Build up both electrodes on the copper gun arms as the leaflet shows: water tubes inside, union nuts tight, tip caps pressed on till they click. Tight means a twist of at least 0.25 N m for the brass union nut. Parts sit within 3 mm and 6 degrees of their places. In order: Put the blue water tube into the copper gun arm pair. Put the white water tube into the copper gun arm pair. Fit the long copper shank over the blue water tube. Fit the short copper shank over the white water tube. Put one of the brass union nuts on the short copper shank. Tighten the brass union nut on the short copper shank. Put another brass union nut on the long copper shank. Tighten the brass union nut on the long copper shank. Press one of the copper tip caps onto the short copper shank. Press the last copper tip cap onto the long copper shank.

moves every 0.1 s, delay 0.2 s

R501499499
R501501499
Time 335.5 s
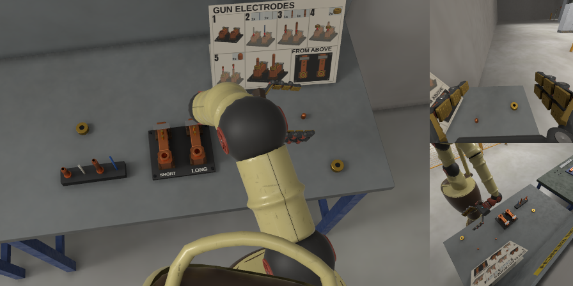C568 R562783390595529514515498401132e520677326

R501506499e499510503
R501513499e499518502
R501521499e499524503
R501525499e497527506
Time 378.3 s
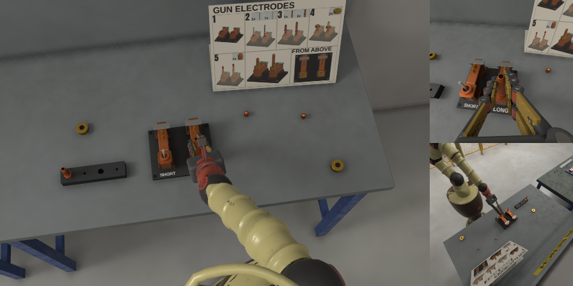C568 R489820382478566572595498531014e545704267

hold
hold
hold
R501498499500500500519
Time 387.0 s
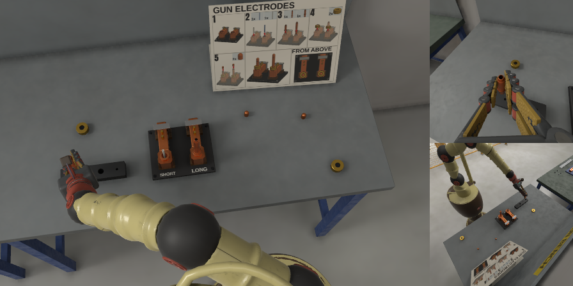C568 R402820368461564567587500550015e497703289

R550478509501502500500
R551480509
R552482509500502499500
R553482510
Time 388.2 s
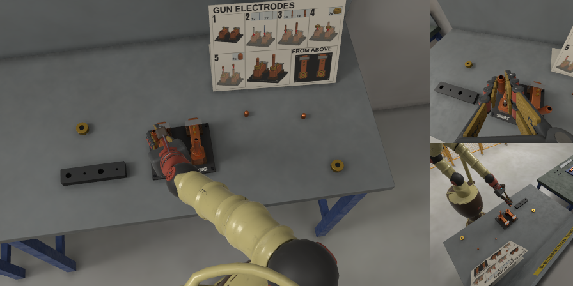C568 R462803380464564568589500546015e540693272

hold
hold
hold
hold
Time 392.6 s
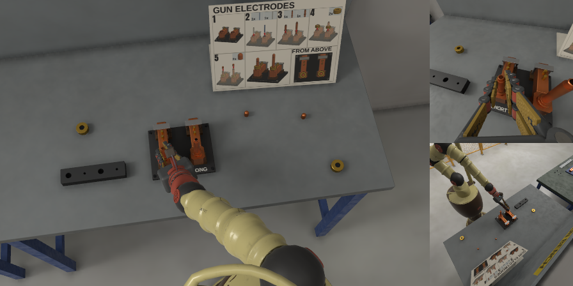C568 R465827377465564569589499546015e538710274

R501499500500500500500
hold
hold
hold
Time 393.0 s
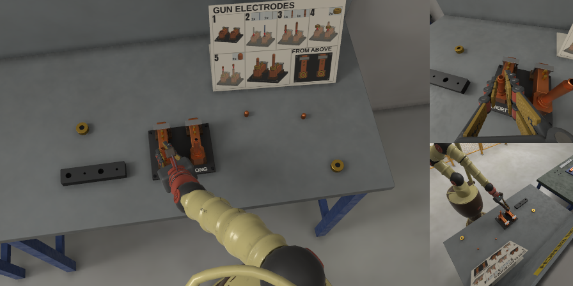C568 R465827377465564569589499546015e538710274

R501498499
hold
hold
hold
R502498499500500500519
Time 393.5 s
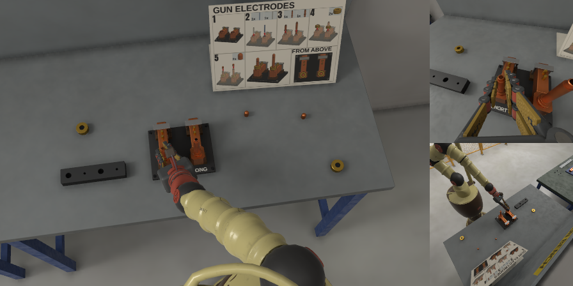C568 R465827377465564569589499546015e538710274

hold
hold
hold
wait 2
R501499500
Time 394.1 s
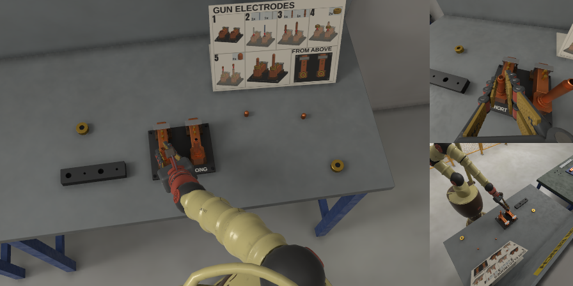C568 R465827377465564569589499546019e538710274

hold
hold
hold
R503490496500500500528
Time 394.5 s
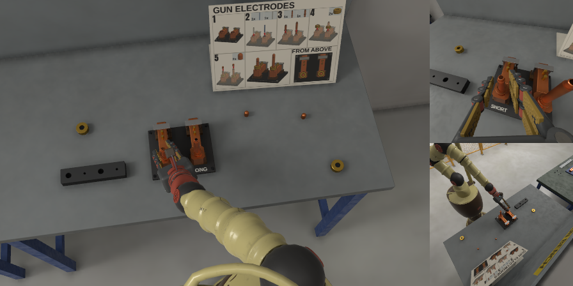C568 R465827377465564569589499546034e538710274

R505480492
R505469491
R502462492
R489458499500499500500
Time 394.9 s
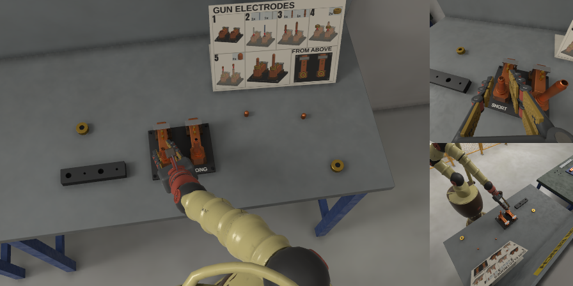C568 R466822375465564569589499546034e540707272

R475460506499499500500
R460475514499499500500
R451491519499498500500
R448504520
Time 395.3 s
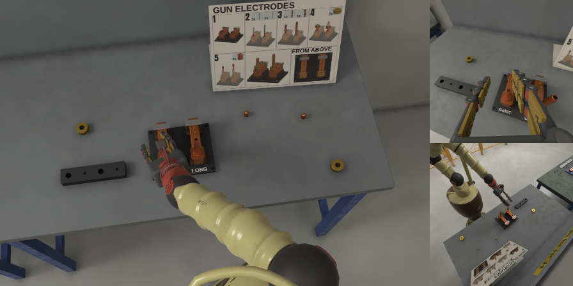C568 R462808374464564568588499547049e540694272

R449509520
R452515519501498501500
R453518519
R454521519500498501500
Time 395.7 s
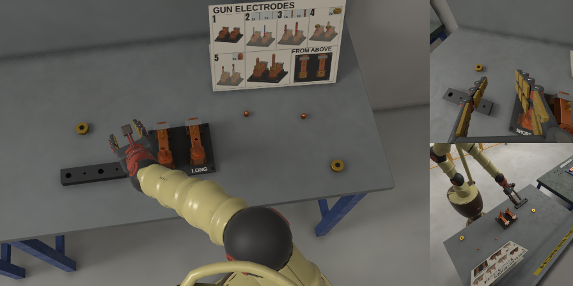C568 R437809384464565567588499548062e523693285

R454524519500498501500
R456527520500498501500
R458529520500498501500
R460530520501497501500
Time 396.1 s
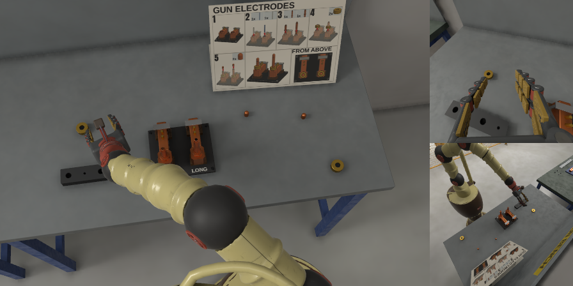C568 R419818391462565566587500550062e506702297

R463530518
R474528514500498501500
R485522510
R495512505
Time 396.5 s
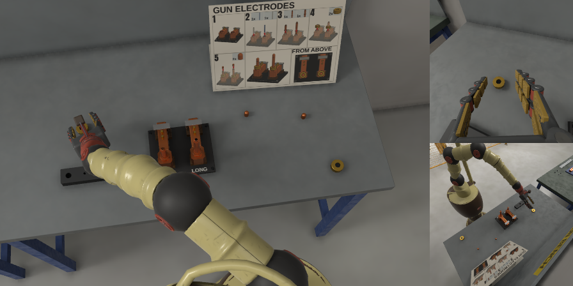C568 R400833400461565565585499552062e491715307

hold
hold
hold
R500508503
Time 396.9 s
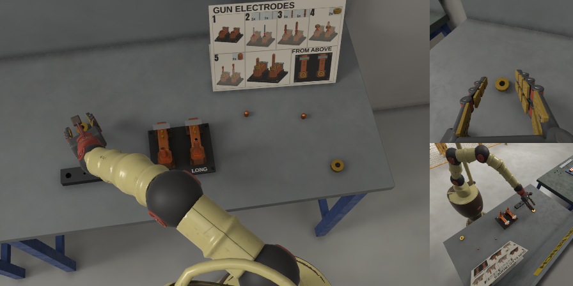C568 R397838402460565564585500553062e487722310

R498518507
R497524508
R497522507
R498517505
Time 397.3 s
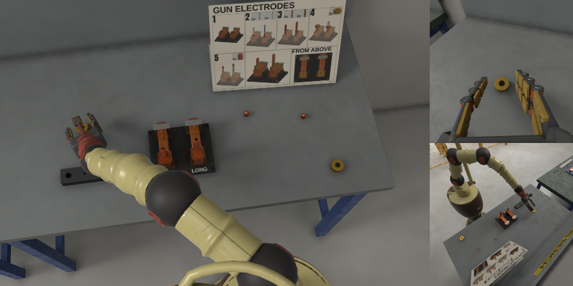C568 R396843404460565564585500553062e485725311

R500511503
R501505501
hold
hold
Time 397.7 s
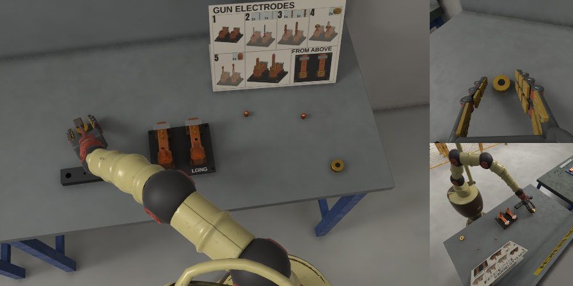C568 R395850406460565564585500553062e483732314

hold
hold
R501500500
hold
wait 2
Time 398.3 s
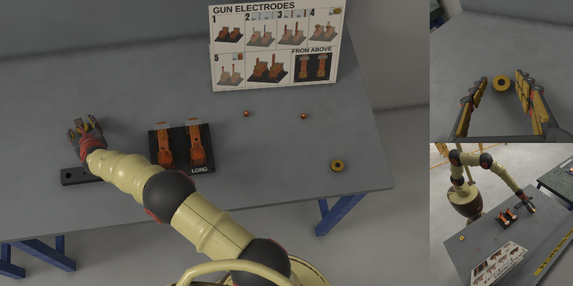C568 R395851406460565564585500553062e483733314

R502498499500500500466
hold
hold
hold
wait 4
